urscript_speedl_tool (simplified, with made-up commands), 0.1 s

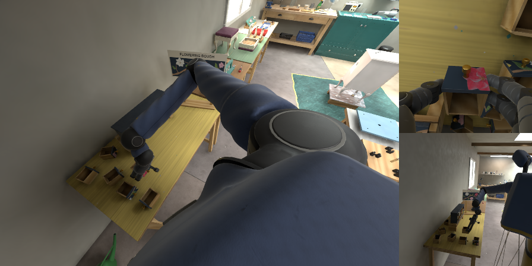R -333 765 306, -36 92 17, -44 -1 -90, 65, tips 0 -44 176, 15 43 178, -15 43 178. Base. Camera 865, 0 80 60, 100 0 0

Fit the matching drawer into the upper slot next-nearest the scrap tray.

speedl(in_tool([-0.046, -0.027, -0.094, 0.00, 0.00, 0.00]), a=5)
rq_move(171)
set_thumb([0.000, 0.000, 0.000])
set_index([0.000, 0.000, 0.000])
set_middle([0.000, 0.000, 0.000])
set_base([0.000, 0.000, 0.00])
